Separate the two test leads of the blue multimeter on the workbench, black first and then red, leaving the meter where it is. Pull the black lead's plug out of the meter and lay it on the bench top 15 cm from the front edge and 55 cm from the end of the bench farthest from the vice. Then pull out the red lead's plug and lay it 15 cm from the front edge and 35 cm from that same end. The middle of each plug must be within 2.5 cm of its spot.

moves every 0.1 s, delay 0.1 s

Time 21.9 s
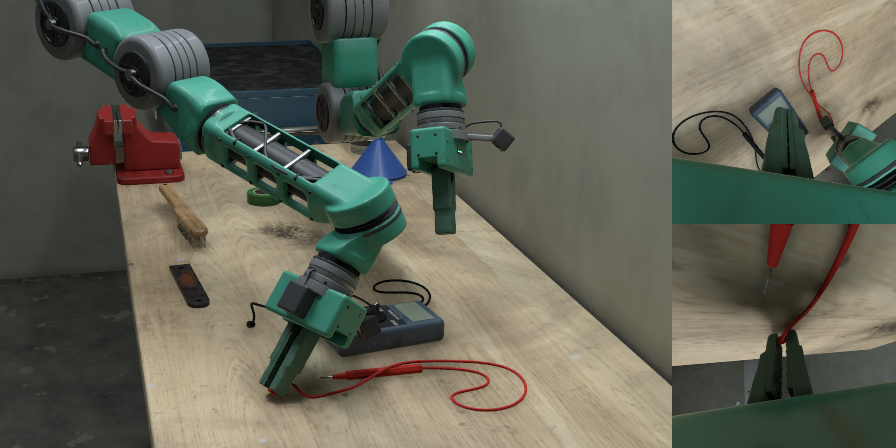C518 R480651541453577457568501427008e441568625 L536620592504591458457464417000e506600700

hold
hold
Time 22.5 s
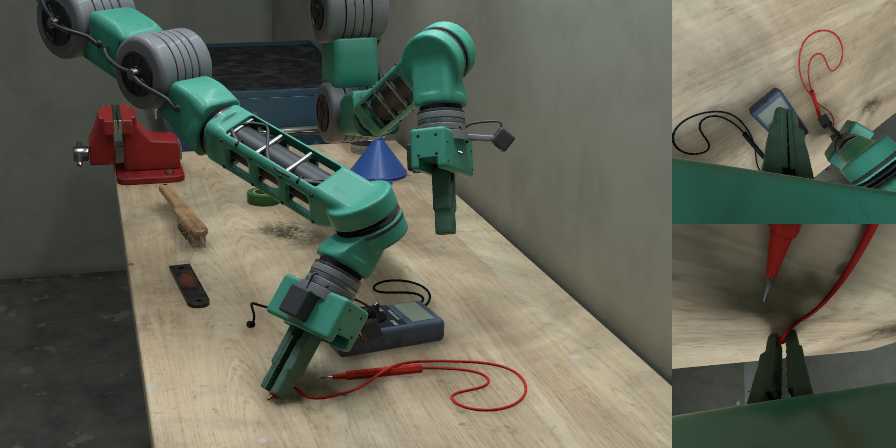C518 R480652541453577457568500426008e442568624 L537620591503591458457464417000e506600700

hold
hold
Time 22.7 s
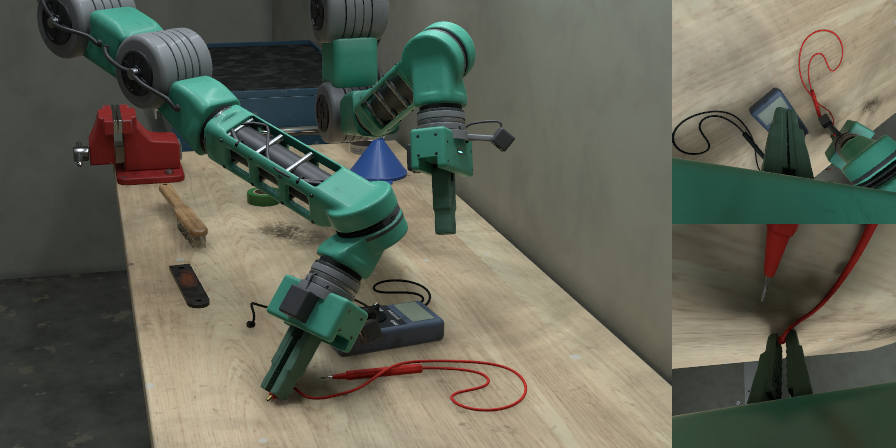C518 R480652541453577457568500426008e442568624 L536620591503591458457464417000e506600700

hold
R500500500500500500512
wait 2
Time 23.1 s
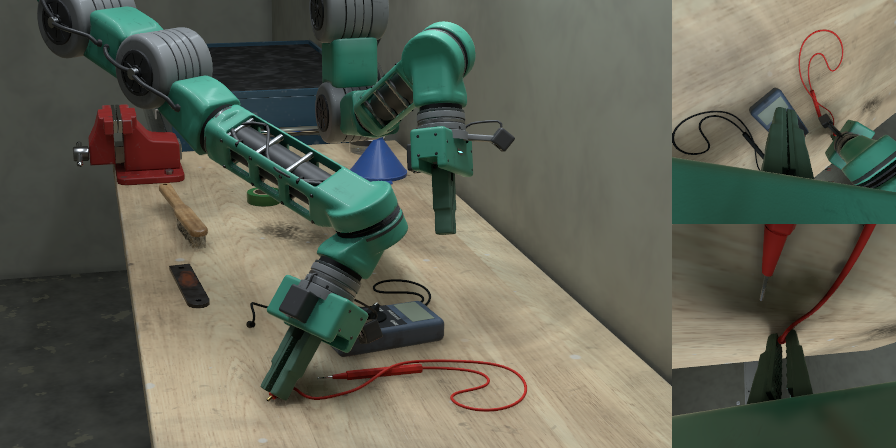C518 R480652541453577457568500426008e442568624 L537620591503591458457464417000e506600700

hold
hold
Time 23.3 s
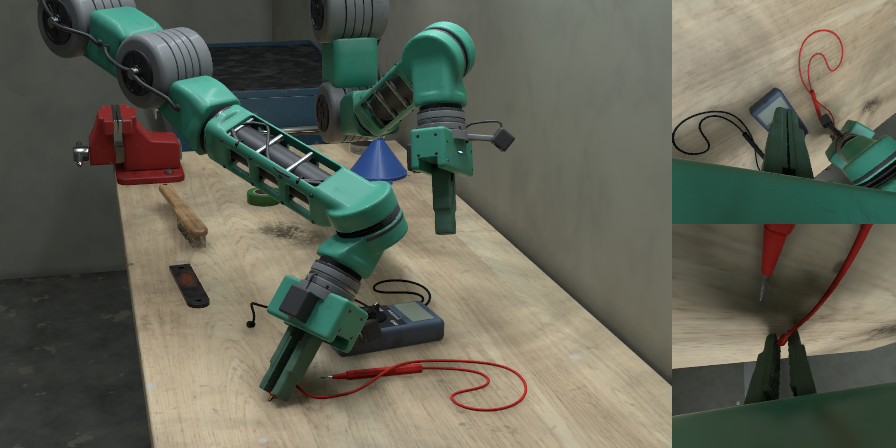C518 R480651541453577457568500426014e442568624 L536620592503591458457464417000e506600700

hold
R501499500500500499516
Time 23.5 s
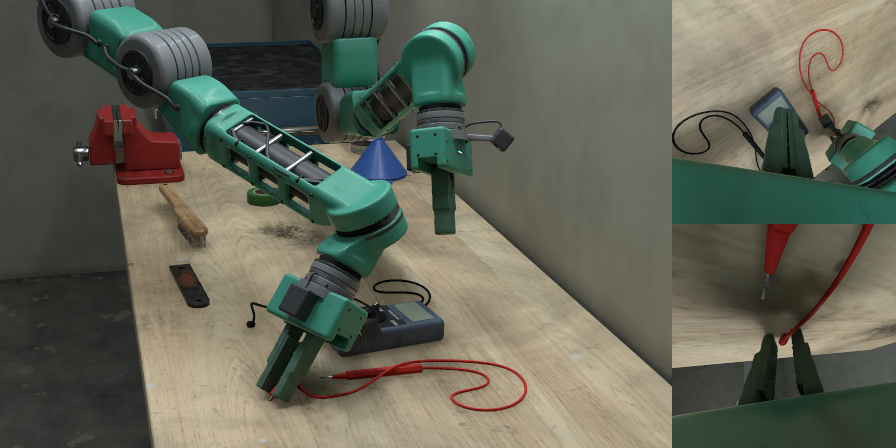C518 R480651541453577457568500426019e442568624 L536621592503591458457464417000e506600700

R505491504500501498500
R510480508501504495500
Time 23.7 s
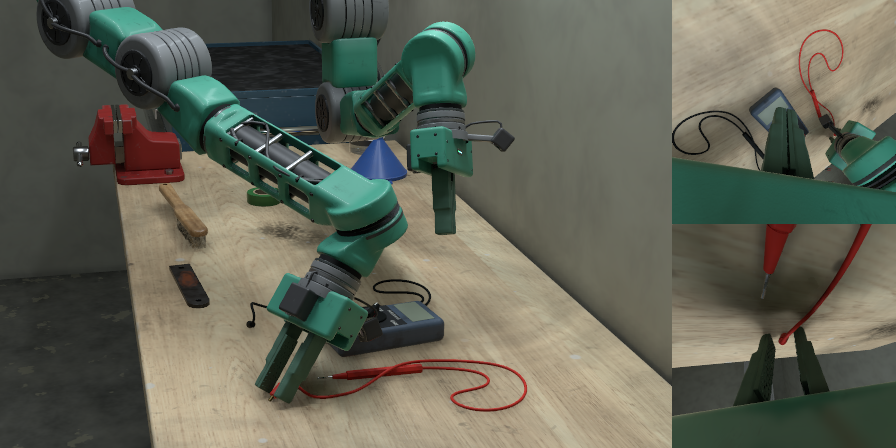C518 R480651541454578457568500426030e442568624 L536621591503591458457464417000e506600700

R514465511501507491500
R513456511502510488500
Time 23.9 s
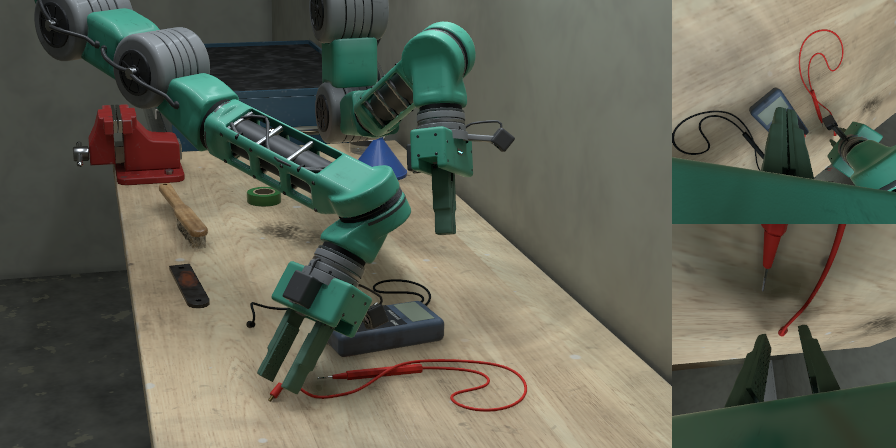C518 R483646543455580459565498424035e441568625 L537621592503591458457464417000e506600700

R508454509502512487500
R505455505502514486500
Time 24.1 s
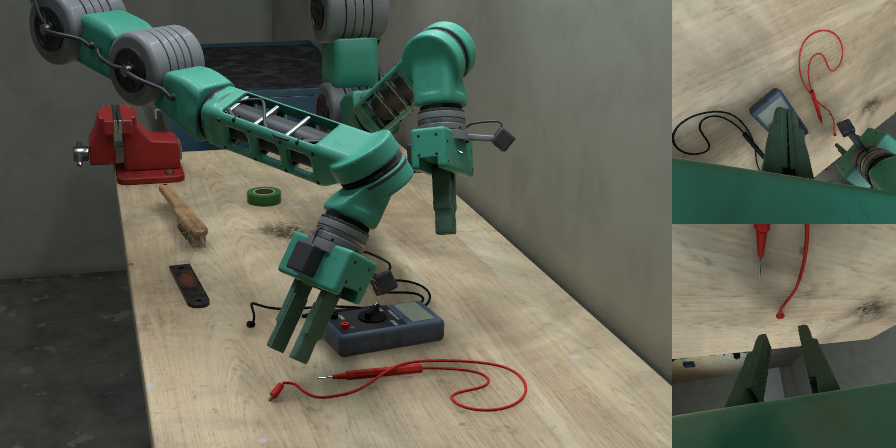C518 R485637545460584463560493420035e439567627 L537620592503591458457464417000e506600700

R503461503502512487500
R501469501502510490500
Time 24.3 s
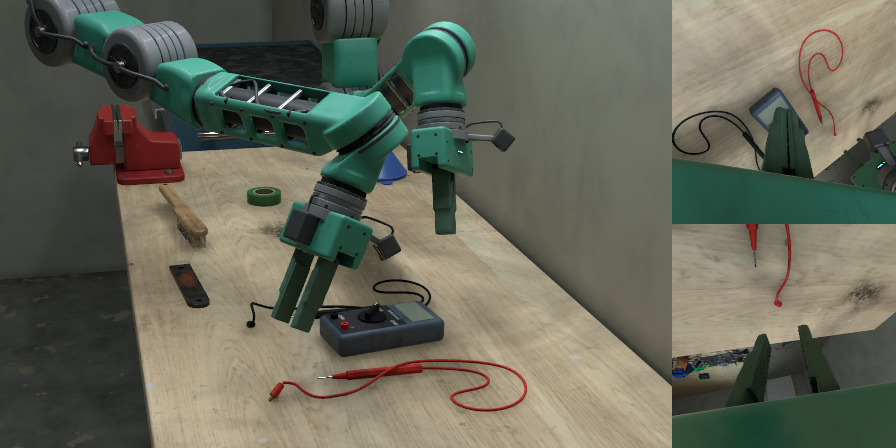C518 R486629546465588467551488415035e437566628 L537620591503591458457464417000e506600700

R500482501502506494500
hold
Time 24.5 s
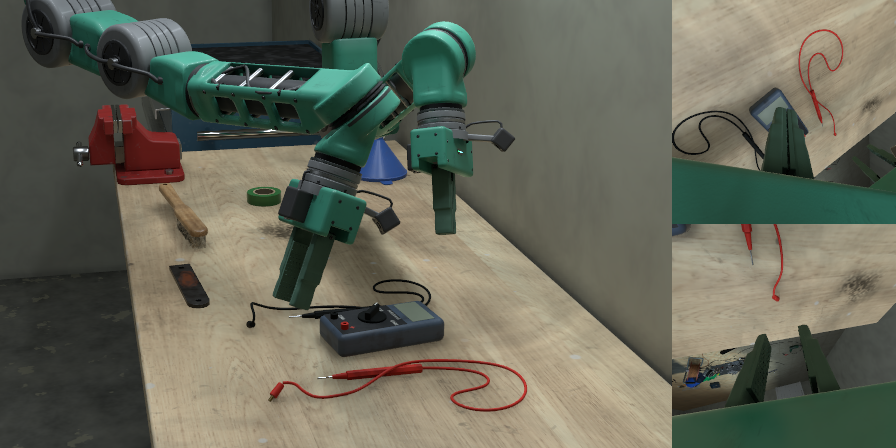C518 R486623546469590470546486412035e435565628 L536621592503591458457464417000e506600700

hold
hold
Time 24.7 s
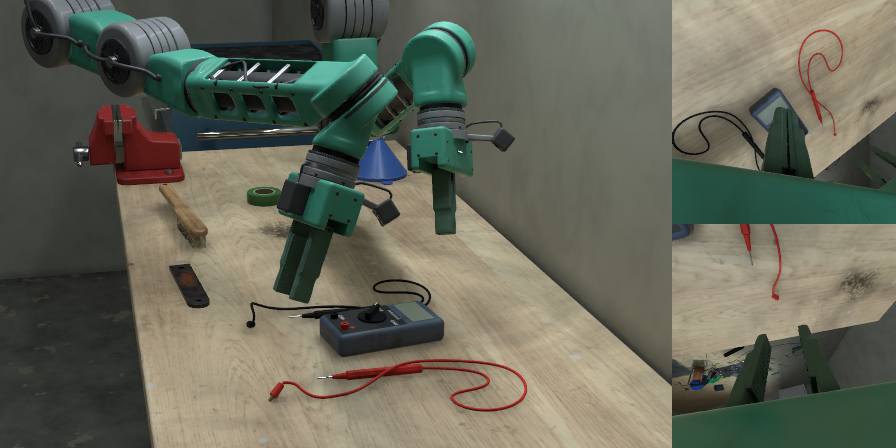C518 R486622546470591471545486411035e435565628 L537620591503591458457464417000e506600700

hold
hold
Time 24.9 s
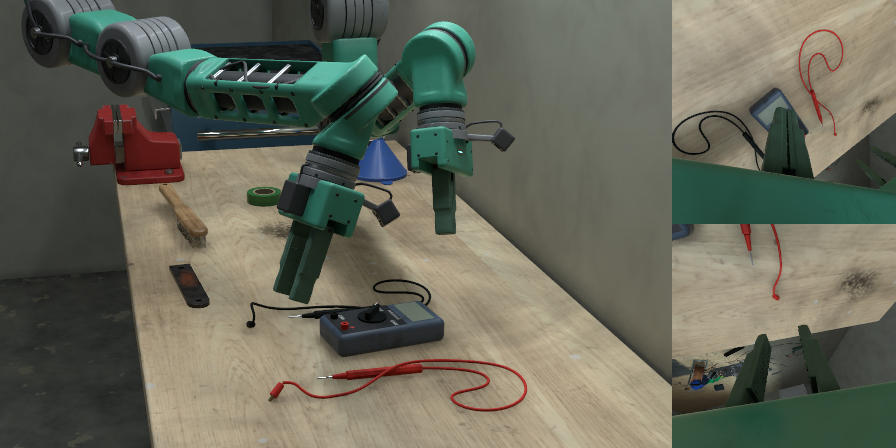C518 R486622546469591471545487411035e435564628 L536621592503591458457464417000e506600700

hold
hold
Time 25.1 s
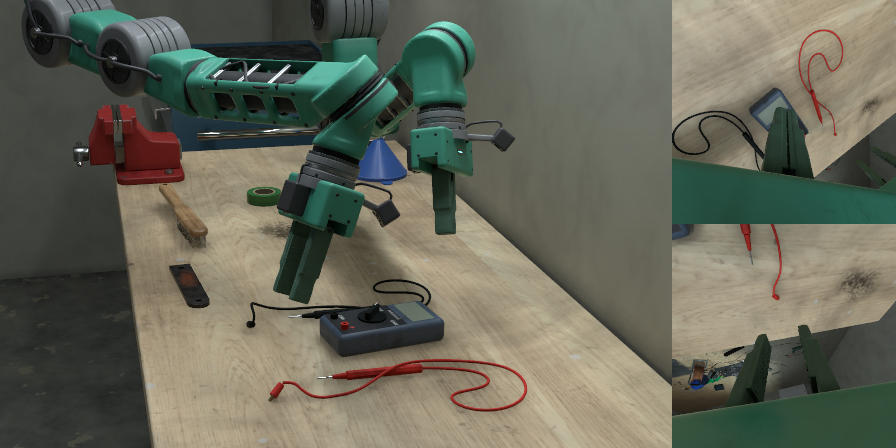C518 R486622546469591471545487411035e435564628 L536620591503591458457464417000e506600700

hold
hold
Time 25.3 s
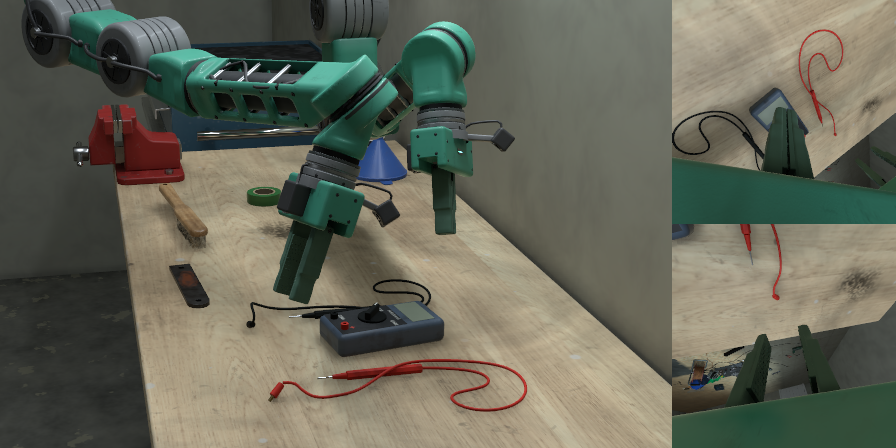C518 R486622546469591471545487411035e435564628 L536621591503591458457464417000e506600700

hold
hold
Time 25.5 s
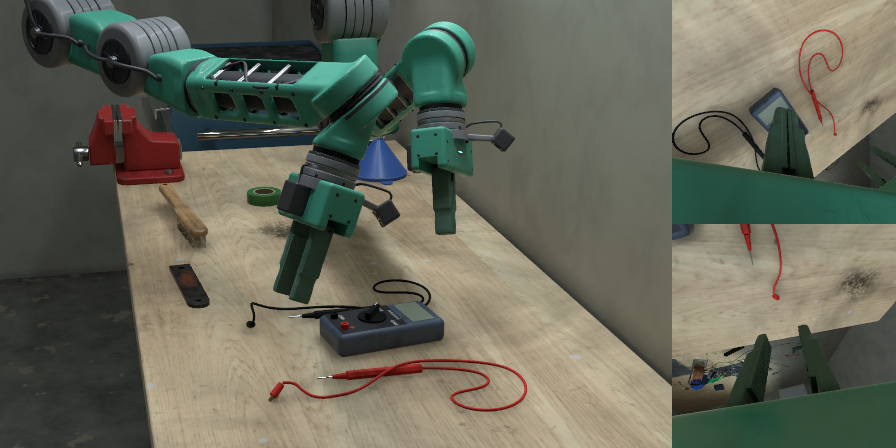C518 R486622546469591471545487411035e435564628 L537620591503591458457464417000e506600700

hold
hold
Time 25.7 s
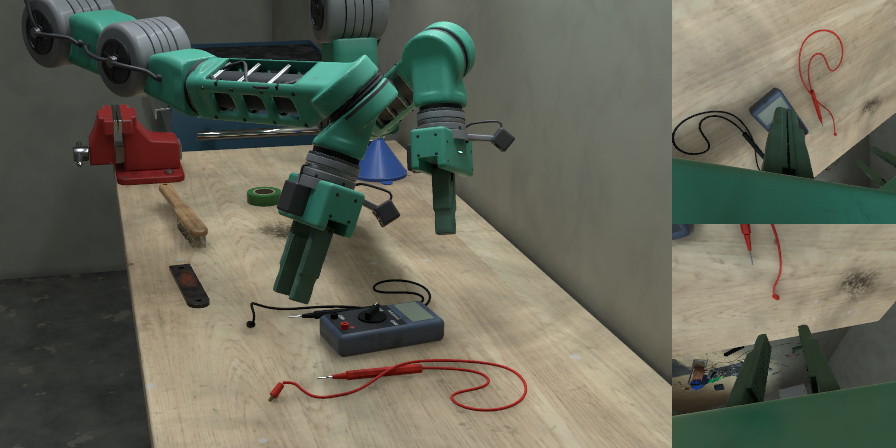C518 R486622546469591471545487411035e435564628 L537621591503591458457464417000e506600700

done
